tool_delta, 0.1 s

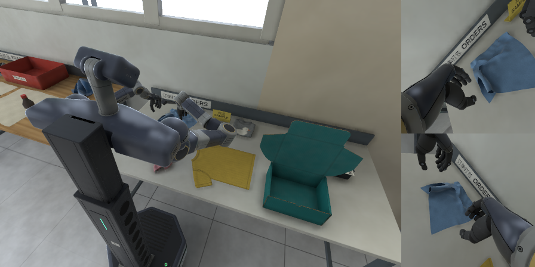R -93 789 1047, 0 100 2, -1 -2 100, 38, tips 15 20 124, 21 73 125, 4 73 125, -13 74 122, -28 76 109. L -273 807 1161, 1 100 0, -54 1 -84, 37, tips 15 -21 124, 21 -73 125, 4 -72 125, -13 -73 121, -28 -75 109. Base. Camera 923, 2 66 75, 100 -4 0

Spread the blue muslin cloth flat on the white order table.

R523497520499500500499t500500500i500501500m500500500r500500500l500500500 L504499520500500494500t500500500i500501500m500500500r500500500l500500500 B500500500
